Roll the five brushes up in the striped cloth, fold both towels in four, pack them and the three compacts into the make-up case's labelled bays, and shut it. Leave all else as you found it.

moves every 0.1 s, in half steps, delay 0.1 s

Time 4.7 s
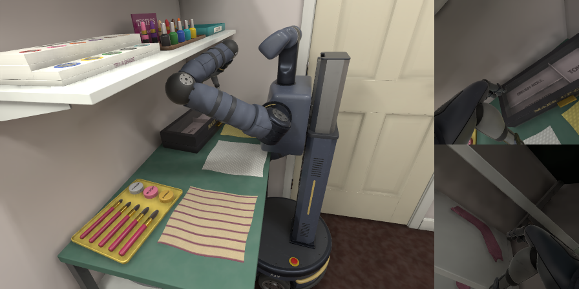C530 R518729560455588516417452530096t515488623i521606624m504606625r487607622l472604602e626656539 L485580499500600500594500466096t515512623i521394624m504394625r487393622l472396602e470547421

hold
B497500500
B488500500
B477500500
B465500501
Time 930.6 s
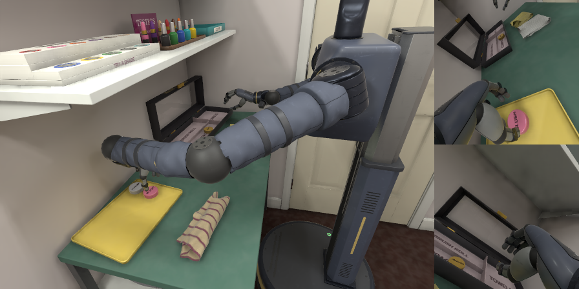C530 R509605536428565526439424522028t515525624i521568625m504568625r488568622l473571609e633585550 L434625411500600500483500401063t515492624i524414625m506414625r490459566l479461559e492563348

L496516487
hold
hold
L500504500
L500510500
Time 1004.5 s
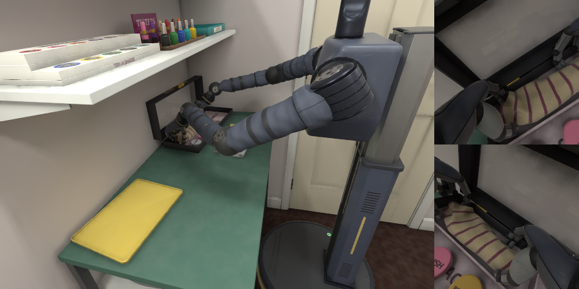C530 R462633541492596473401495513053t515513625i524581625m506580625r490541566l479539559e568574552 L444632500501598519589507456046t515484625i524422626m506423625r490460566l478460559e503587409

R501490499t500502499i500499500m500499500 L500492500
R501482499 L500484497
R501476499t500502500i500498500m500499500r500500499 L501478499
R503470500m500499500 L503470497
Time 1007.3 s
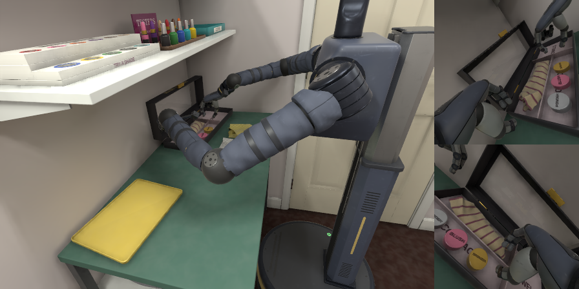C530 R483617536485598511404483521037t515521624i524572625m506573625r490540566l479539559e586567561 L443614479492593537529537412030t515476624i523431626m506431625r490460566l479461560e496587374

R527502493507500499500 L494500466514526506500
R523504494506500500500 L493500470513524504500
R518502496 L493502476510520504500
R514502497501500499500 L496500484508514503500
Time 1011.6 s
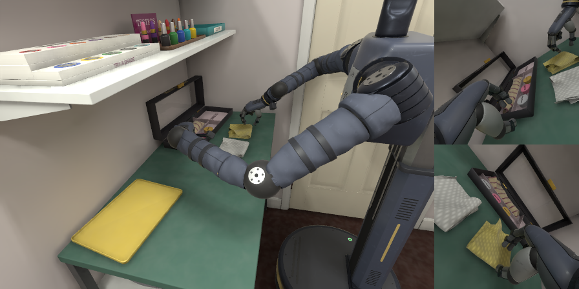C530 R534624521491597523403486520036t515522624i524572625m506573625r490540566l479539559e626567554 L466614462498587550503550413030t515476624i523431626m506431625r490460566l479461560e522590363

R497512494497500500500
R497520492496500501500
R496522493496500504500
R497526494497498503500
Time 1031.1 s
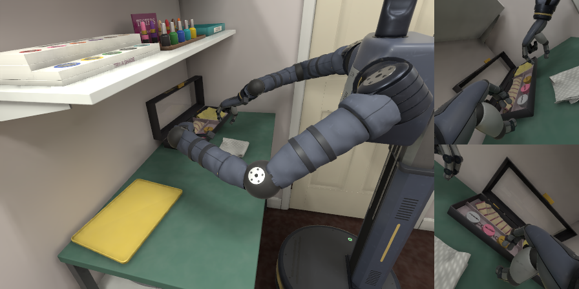C530 R505616507483598513408480533039t515520624i524574625m506574625r490540566l478539559e598571546 L466614462498587550503550413030t515476624i523431626m506431625r490460566l479461560e522590363

R528510438494500494500e480510486
R534514435494500494500
R538514433494500494500
R539516432494500494500
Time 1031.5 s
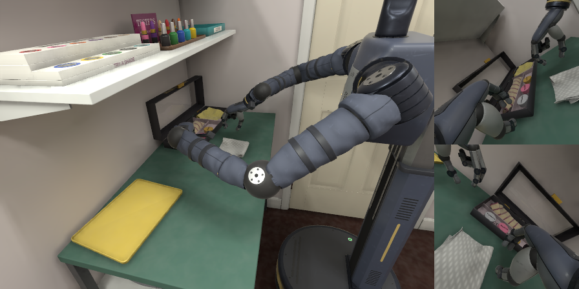C530 R511618495486599510407484533039t515520624i524574625m506574625r490540566l478539559e595573544 L466614462498587550504550413030t515476624i523431626m506431625r490460566l479461560e522590363

R542522432493500496500
R539528440493500496500
R534532452493500496500
R521538467
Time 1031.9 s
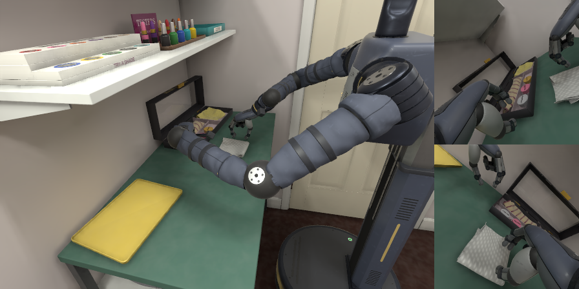C530 R519623482489599505407488534039t515520624i524574625m506574625r490540566l478539559e592580540 L466614461498587550503550413030t515476624i523431626m506431625r490460566l479461560e522590363

R511548480e501518490
R504548493
R501536499
R501522499
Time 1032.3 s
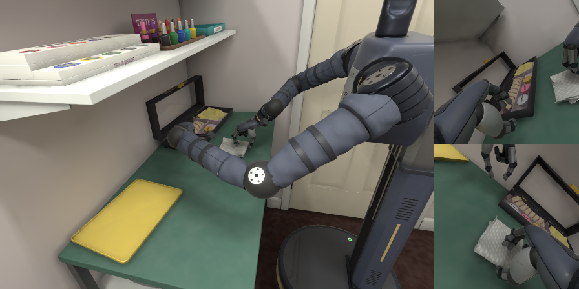C530 R522633478490599504407489534039t515520624i524574625m506574625r490540566l478539559e593585537 L466614462498587550504550413030t515476624i523431626m506431625r490460566l479461560e522590363

hold
hold
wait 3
R499500501
hold
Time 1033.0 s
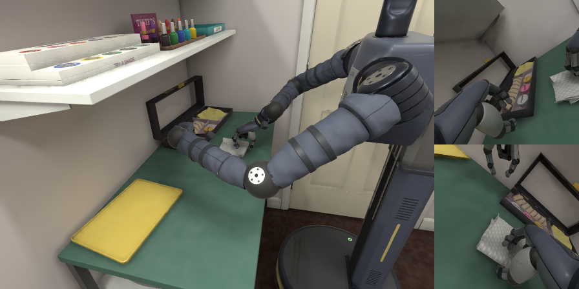C530 R522634478490599504407489534039t515520624i524574625m506574625r490540566l478539559e593585537 L466614461498587550504550413030t515476624i523431626m506431625r490460566l479461560e522590363

hold
hold
R503500500499500496500t500505500i500496500m500495500
R504502499497500492500
R504502499i500496500m500495500
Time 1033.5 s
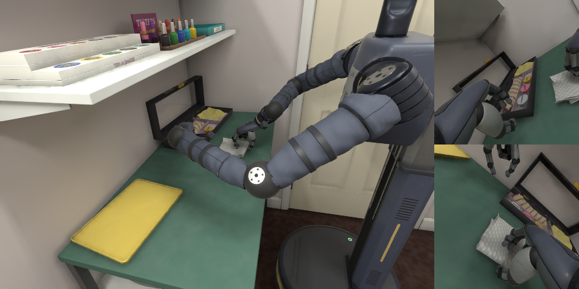C530 R522634478491600503407491534038t515520624i524574625m506573625r490540566l478539559e593585537 L466614462498587550504550413030t515476624i523431626m506431625r490460566l479461560e522590363

R504500499500500500500t500504500i500496500m500495500
R507500499501500504500t500503500i500496500m500495500
R508500497t500503500i500496500m500495500
R507500499501500504500t500503500i500496500m500495500
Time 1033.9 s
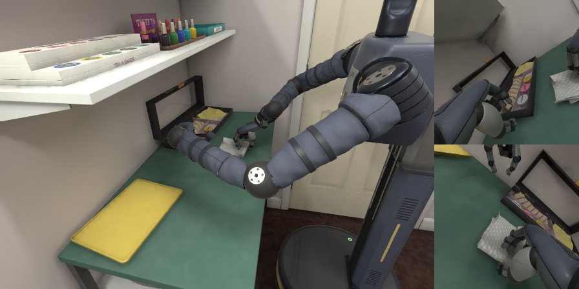C530 R523635478492600503406492534026t515526624i524568625m506566625r490540566l478539559e593585537 L466614462498587550504550413030t515476624i523431626m506431625r490460566l479461560e522590363

R504500499501500504500t500504500i500496500m500495500
R501500499503500506500i500496500m500495500
R501500499503500506500t500504500i500495500m500495500
R501500499501500507500t500504500i500495500m500495500
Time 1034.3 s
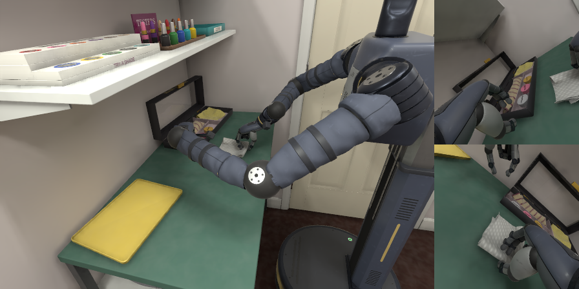C530 R524635477489599504407488534017t515530624i524563625m506561625r490540566l478539559e594586537 L466614462498587550504550413030t515476624i523431626m506431625r490460566l479461560e522590363

R500500500503500508500t500504500i500495500m500495500
R499500501503500508500t500504500i500495500m500495500
R499500501501500507500t500504500i500495500m500494500
R496500501501500507500t500506500i500495500m500494499
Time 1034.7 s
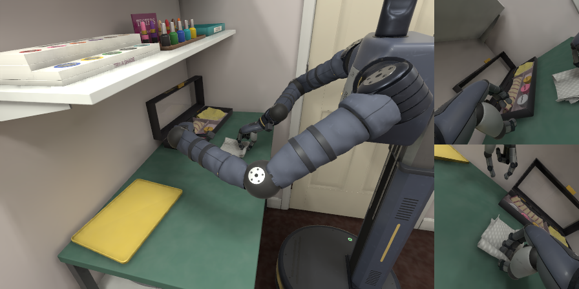C530 R523634477483598506408482534009t515532625i524557626m506556626r490540566l478539559e596587536 L466614462498587550503550413030t515476624i523431626m506431625r490460566l479461560e522590363

R496500501504500507500t500507500i500494500m500493499
R496502501t500503499i500493499m500492498
Ri499493499m500494499
Rt501511497i498495498m500496498
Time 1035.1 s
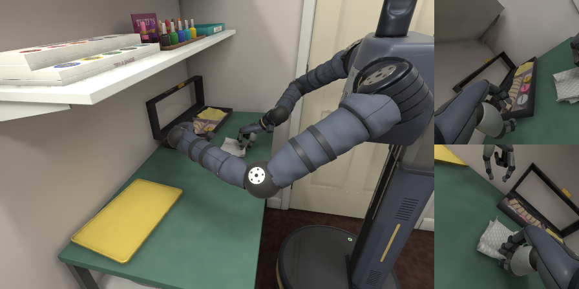C530 R522634478479597508408478534004t514532626i525552626m507550626r490540566l478539559e596588536 L466614461498587550503550413030t515476624i523431626m506431625r490460566l479461560e522590363

Rt503522494i497493497m499493496r500500498l501500498
Rt504531489i496489495m498490493r500500497
Rt504531487i497488494m498487492l501500497
Rr500500497
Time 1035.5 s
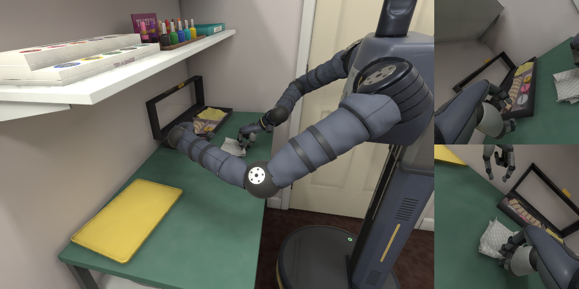C530 R522634478479598508408478534001t513535625i523551625m506550626r490540564l479539558e596588536 L466614462498587550503550413030t515476624i523431626m506431625r490460566l479461560e522590363

Rr500500497l500500498
R500500500i495489495l500500498
Rr500500497l500500498
Rl501501498
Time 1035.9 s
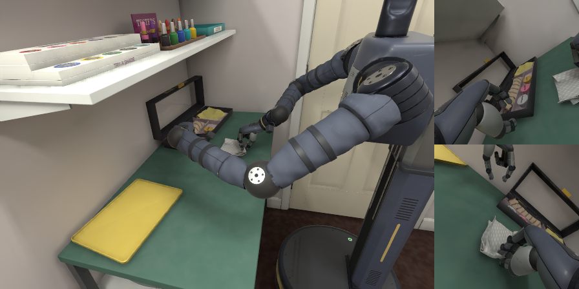C530 R522634478479598508408478534000t513535625i525550625m505551626r490540561l479539555e596588536 L466614462498587550503550413030t515476624i523431626m506431625r490460566l479461560e522590363

Ri497487495r500501497l500501498
Rl500501498
Rr500501498l500501498
R500496500500500503500i498487494
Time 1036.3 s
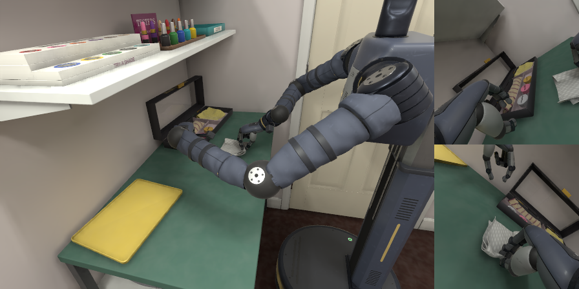C530 R522634478479598508408478534000t513536625i522551626m505550626r490541558l479541553e596588536 L466614461498587550504550413030t515476624i523431626m506431625r490460566l479461560e522590363

R499490501t505530488r499501499l500501499
R497482503501500504500
R494474503503500506500r499501499
R492472503503500506500r500501499e492486506
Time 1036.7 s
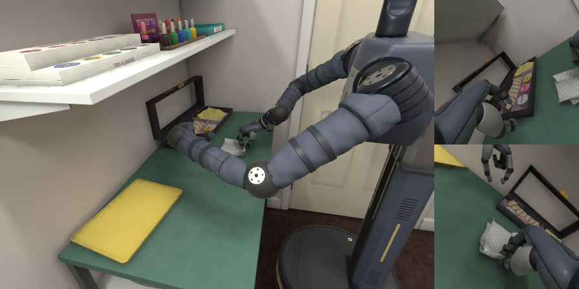C530 R522632478477597509409475533000t513536625i521551626m505551626r490542557l478542551e596587537 L466614462498587550504550413030t515476624i523431626m506431625r490460566l479461560e522590363

R489472503501500507500
R487474504503500508500r500501499
R487476504504500507500
R484476504506500506500
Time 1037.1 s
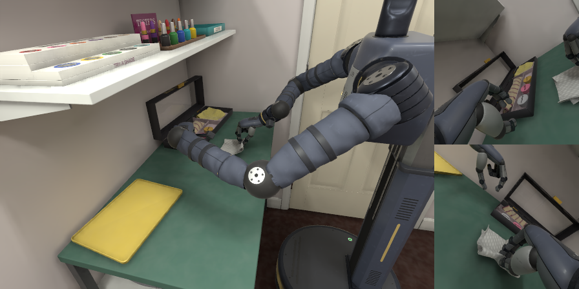C530 R520627479472596510410471533000t513536625i521551626m505551626r490542556l478542551e594585537 L466614461498587550504550413030t515476624i523431626m506431625r490460566l479461560e522590363

R483476506506500506500
R483480506504500507500
R483482506506500506500
R484486504504500504500
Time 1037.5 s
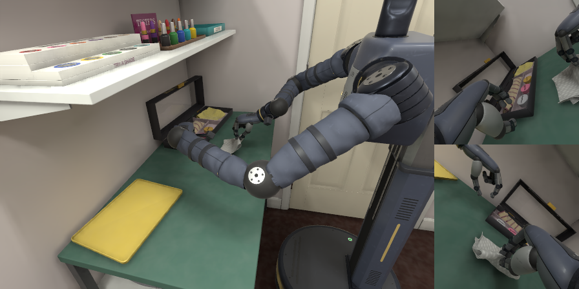C530 R516621480468594514412465531000t513536625i521551626m505551626r490543556l478542551e592584537 L466614461498587550504550413030t515476624i523431626m506431625r490460566l479461560e522590363

R489490503503500503500
hold
hold
R500500500
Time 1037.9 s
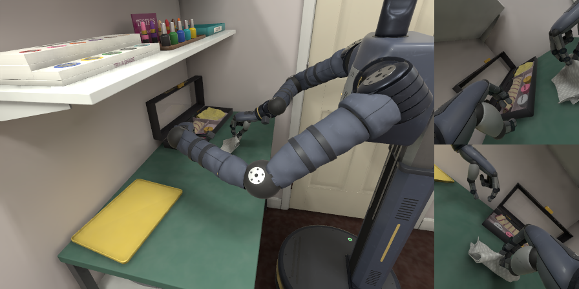C530 R514620481466593516412463531000t513536625i521551626m505551626r490543556l478542551e591583537 L466614462498587550503550413030t515476624i523431626m506431625r490460566l479461560e522590363

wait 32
R496494501
R490486504501500501500
R482480507
R477474509504500501500e484480504
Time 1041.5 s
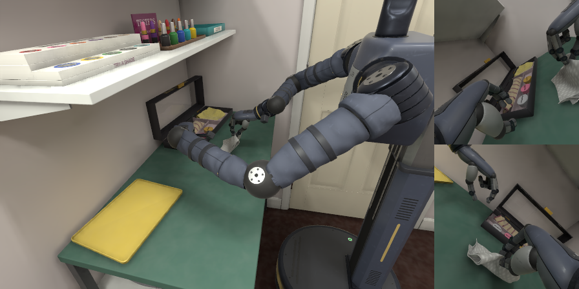C530 R511617482466593516413462531000t513536625i521551626m505551626r490543556l478542551e590582537 L466614462498587550503550413030t515476624i523431626m506431625r490460566l479461560e522590363

R479472510
R480472509503500500500
R482470510503500500500
R484470510504500499500
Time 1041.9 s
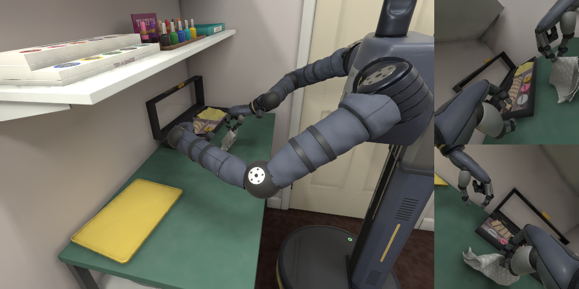C530 R507612483466592518413461530000t513536625i521551626m505551626r490543556l478542551e588579537 L466614462498587550504550413030t515476624i523431626m506431625r490460566l479461560e522590363

R486470511504500499500
R486470511
R489472511503502500500
R492476511504502499500
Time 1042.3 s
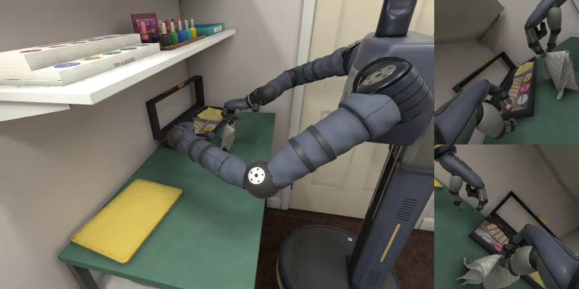C530 R504605486466592521412461529000t513536625i521551626m505551626r490543556l478542551e586575538 L466614462498587550504550413030t515476624i523431626m506431625r490460566l479461560e522590363

R494482509503502500500
R496486507
hold
R501498501501500499500
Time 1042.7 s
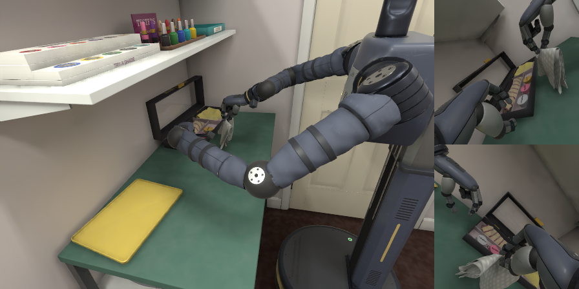C530 R503602488467592523413461529000t513536625i521551626m505551626r490543556l478542551e585574538 L466614461498587550504550413030t515476624i523431626m506431625r490460566l479461560e522590363

hold
hold
R500500500
hold
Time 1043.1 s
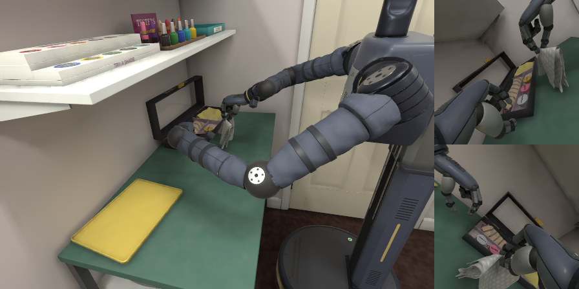C530 R503602488467592523412461529000t513536625i521551626m505551626r490543556l478542551e585574538 L466614461498587550504550413030t515476624i523431626m506431625r490460566l479461560e522590363

hold
hold
hold
hold
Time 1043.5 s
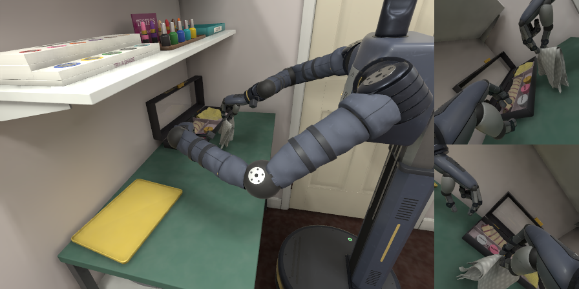C530 R503602488467592523412461529000t513536625i521551626m505551626r490543556l478542551e585574538 L466614462498587550504550413030t515476624i523431626m506431625r490460566l479461560e522590363

hold
hold
hold
hold
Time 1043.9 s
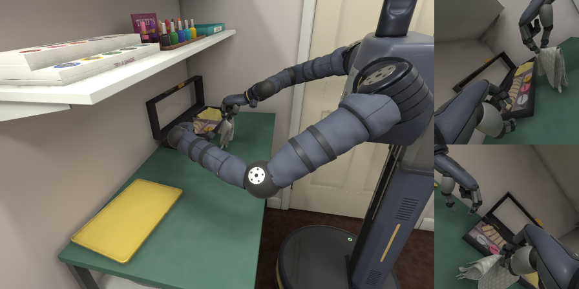C530 R503602488467592523412461529000t513536625i521551626m505551626r490543556l478542551e585574538 L466614462498587550504550413030t515476624i523431626m506431625r490460566l479461560e522590363

hold
R499490510
R496478521503502500500e503480511
R495470534504502499500e504472516
R493468541504502499500e510472518
R493476547504502499500
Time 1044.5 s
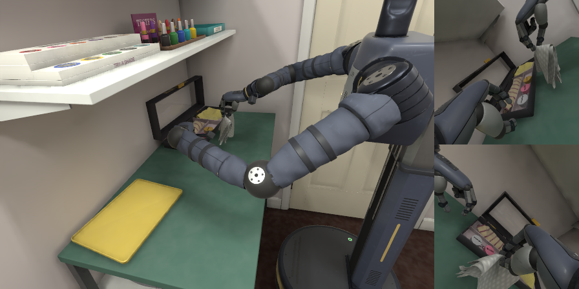C530 R503598493468591525412462529000t513536625i521551626m505551626r490543556l478542551e586569541 L466614462498587550504550413030t515476624i523431626m506431625r490460566l479461560e522590363

R495484551504502499500
R496492555
R496492555503502500500
R497494557
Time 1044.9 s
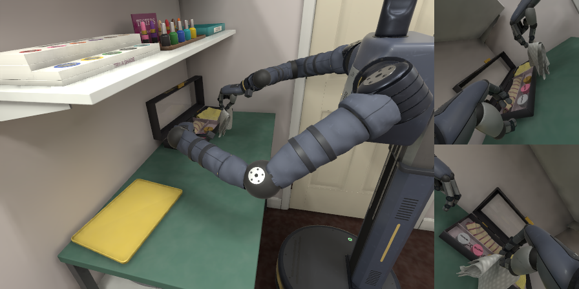C530 R501595503469591528412462529000t513536625i521551626m505551626r490543556l478542551e590566545 L466614461498587550503550413030t515476624i523431626m506431625r490460566l479461560e522590363

R497494557503500500500
R497496559
R497496559501500499500e531480520
R499496561501502499500
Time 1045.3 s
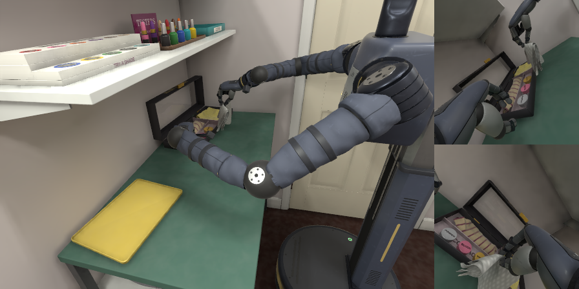C530 R501594517470591529412462529000t513536625i521551626m505551626r490543556l478542551e599563550 L466614461498587550504550413030t515476624i523431626m506431625r490460566l479461560e522590363

R499496558503502500500
R499498558
R499500558
R499500561501500499500
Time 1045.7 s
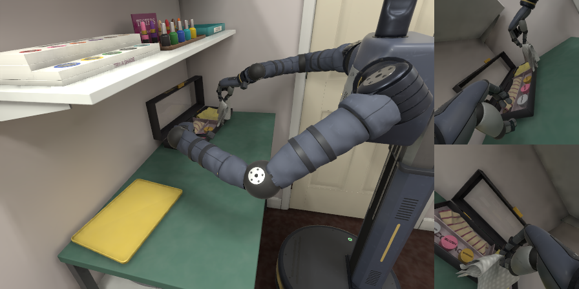C530 R500593528471590531412462529000t513536625i521551626m505551626r490543556l478542551e604561552 L466614462498587550504550413030t515476624i523431626m506431625r490460566l479461560e522590363

R499500561
R497500559503502500500
R499500558
R499500558e518486507
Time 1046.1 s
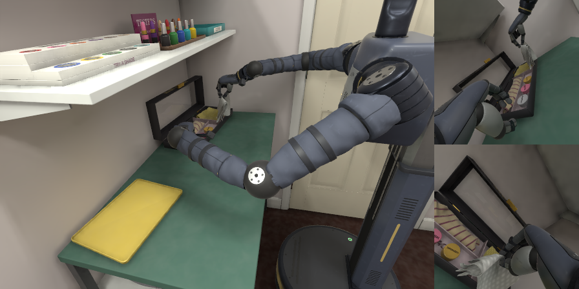C530 R500593541472590532412462529000t513536625i521551626m505551626r490543556l478542551e609560554 L466614462498587550503550413030t515476624i523431626m506431625r490460566l479461560e522590363

R499500558
R499500558500502500500
R499500558
R500502557
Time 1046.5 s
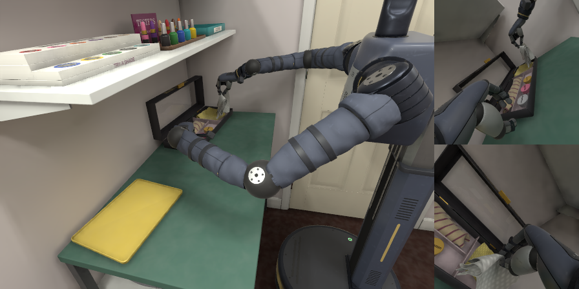C530 R500593554472590533412462530000t513536625i521551626m505551626r490543556l478542551e612557555 L466614462498587550503550413030t515476624i523431626m506431625r490460566l479461560e522590363

R502504555
R503514554501502499500
R500524548500502497500
R493538533
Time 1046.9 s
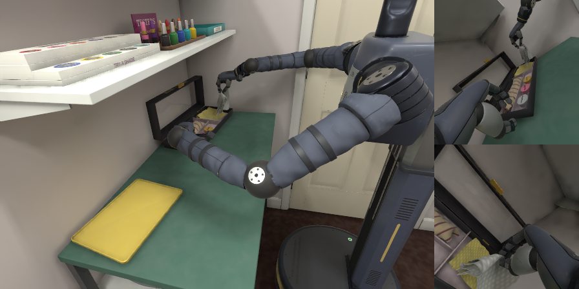C530 R500595566473590533413462530000t513536625i521551626m505551626r490543556l478542551e615557556 L466614462498587550504550413030t515476624i523431626m506431625r490460566l479461560e522590363

R483546520499500499500
R468542516494500497500
R455530517491502494500e446504486
R451528516491502494500e441502483
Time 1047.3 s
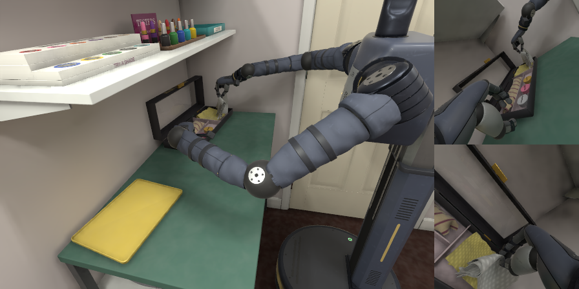C530 R495604572475592530412466532000t513536625i521551626m505551626r490543556l478542551e607560553 L466614462498587550503550413030t515476624i523431626m506431625r490460566l479461560e522590363

R453530516491502494500
R462532513493504496500
R469528511494504497500
R477524509
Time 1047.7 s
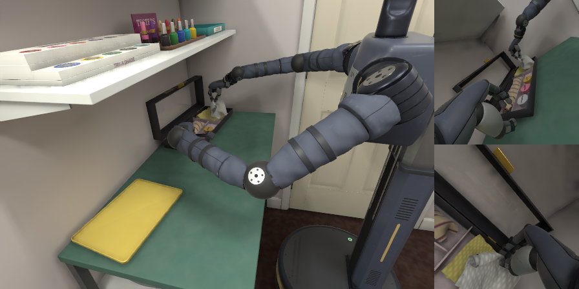C530 R487610575479595525411471536000t513536625i521551626m505551626r490543556l478542551e599561550 L466614462498587550504550413030t515476624i523431626m506431625r490460566l479461560e522590363

R486516506499502499500
R493508501
hold
hold
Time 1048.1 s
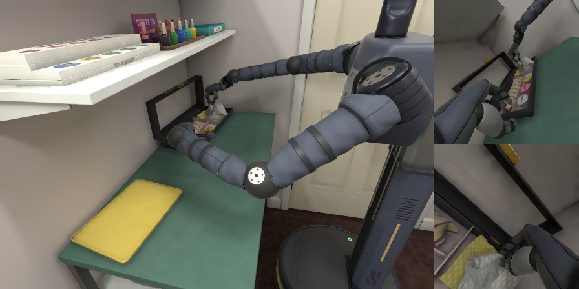C530 R483614576481595524411473537000t513536625i521551626m505551626r490543556l478542551e594562548 L466614462498587550504550413030t515476624i523431626m506431625r490460566l479461560e522590363

hold
R494504503499500499500
R487508504
R483512506496500499500
R482516507494502497500
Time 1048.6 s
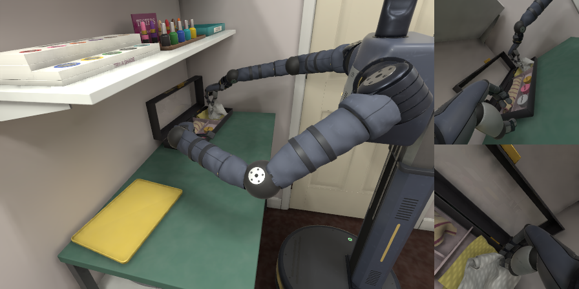C530 R482615576482596523411474537000t513536625i521551626m505551626r490543556l478542551e590563546 L466614462498587550504550413030t515476624i523431626m506431625r490460566l479461560e522590363

R479518507494500497500
R479518507494500497500
R480520509494502497500
R480520509494502497500
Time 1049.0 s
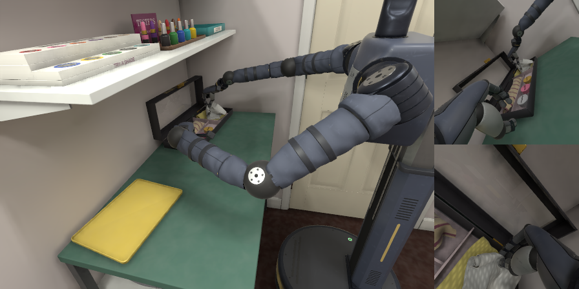C530 R478619578484597519411477539000t513536625i521551626m505551626r490543556l478542551e585564542 L466614462498587550504550413030t515476624i523431626m506431625r490460566l479461560e522590363

R482522507494500497500
R486522506494500497500
R490522504
R494520503499500499500
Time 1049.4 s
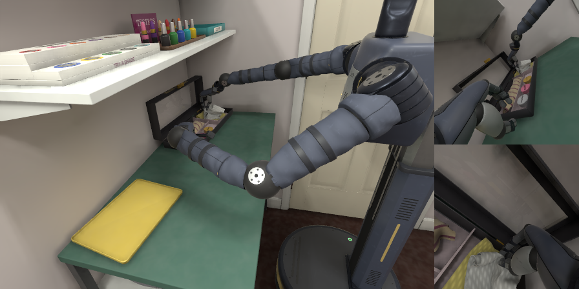C530 R474624579486598514410481540000t513536625i521551626m505551626r490543556l478542551e576565535 L466614462498587550504550413030t515476624i523431626m506431625r490460566l479461560e522590363

R497516500
R499512501
hold
R500502500
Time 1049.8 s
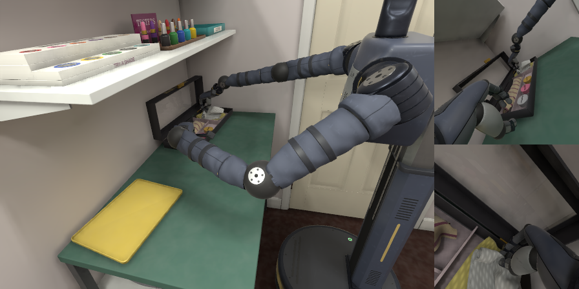C530 R473627579487598513410482540000t513536625i521551626m505551626r490543556l478542551e572566531 L466614462498587550504550413030t515476624i523431626m506431625r490460566l479461560e522590363

hold
hold
hold
R503488500503500500500
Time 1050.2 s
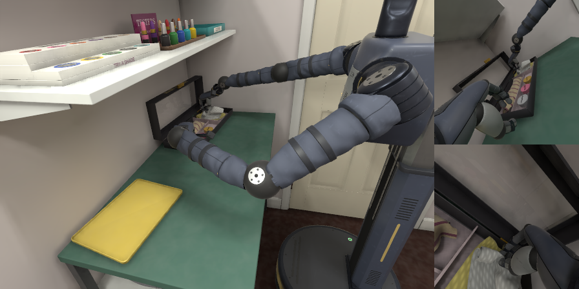C530 R473627579487598514410482540000t513536625i521551626m505551626r490543556l478542551e572566530 L466614462498587550504550413030t515476624i523431626m506431625r490460566l479461560e522590363

R508476497504500501500
R517462494504500504500e551480553
R523456491506500506500
R525454491507498507500
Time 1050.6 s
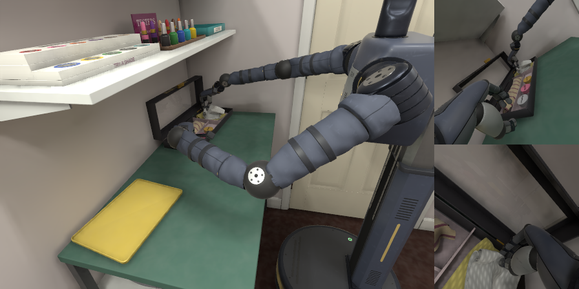C530 R476622579485597517411479540000t513536625i521551626m505551626r490543556l478542551e578564537 L466614462498587550503550413030t515476624i523431626m506431625r490460566l479461560e522590363

R525456489507498507500
R525456489507500507500
R528456489507498507500
R530456490507498504500
